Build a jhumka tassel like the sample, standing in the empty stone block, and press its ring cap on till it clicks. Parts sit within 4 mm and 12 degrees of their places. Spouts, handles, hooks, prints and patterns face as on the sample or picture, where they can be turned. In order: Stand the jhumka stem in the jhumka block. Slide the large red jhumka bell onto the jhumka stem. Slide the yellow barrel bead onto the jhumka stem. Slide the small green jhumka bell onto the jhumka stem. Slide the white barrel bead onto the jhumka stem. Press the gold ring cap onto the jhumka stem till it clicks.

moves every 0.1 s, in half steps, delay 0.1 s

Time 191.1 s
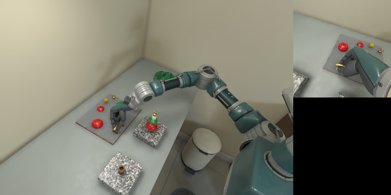C542 R487647358494590456413517545002t515534624i516557625m506544568r490541561l479540555e588593401

R506454469524484505500m500500499r500501499l500500499
R507466462528482505500
R507476460530482504500
R508484459531480506500
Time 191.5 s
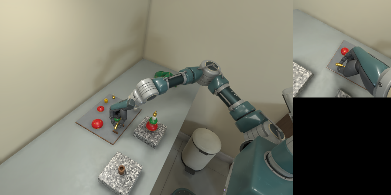C542 R488639352496596473407506536002t515534624i516557625m506544567r490541560l479540554e585586398

R508488459529480507500e485466480
R508488459529480507500e481468478
R508488459531480506500
R510490458531480506500
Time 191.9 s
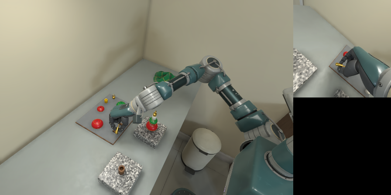C542 R490637344493600495403494522002t515534624i516557625m506544567r490541560l479540554e582579394

R510490458529480507500
R508490459529480507500
R508490459531480506500
R510490458531480506500
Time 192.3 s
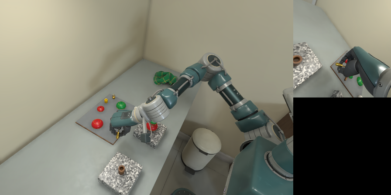C542 R492635337488598515401487505002t515534624i516557625m506544567r490541560l479540554e578574388

R510492458531482506500
R511492460531482506500e481470467
R511492460528480505500e482470464
R511492460528480505500
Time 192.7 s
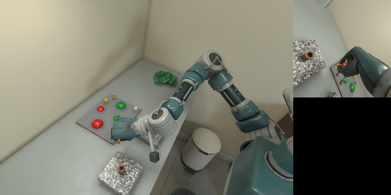C542 R493633330480592534402483488002t515534624i516557625m506544567r490541560l479540554e574568381

R511492460531480506500
R509492461531480506500
R509492461529480507500t501505498i500497499
R511494460529480507500
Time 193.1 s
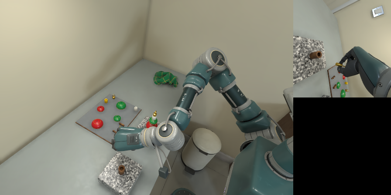C542 R495631323469581550406483469002t515534624i516557625m506544567r490541560l479540554e570563373

R511494460531480506500
R511492460531480506500
R512494462531480506500
R513494464529482507500e487490464
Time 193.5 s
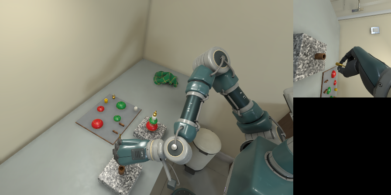C542 R497629315458567561413488452002t516535624i516558625m506544567r490541560l479540554e567558364

R511494465529482507500e483506475
R509496466528480505500e478518485
R510504467527482506500e476524489
R510516474522486506500e472534490
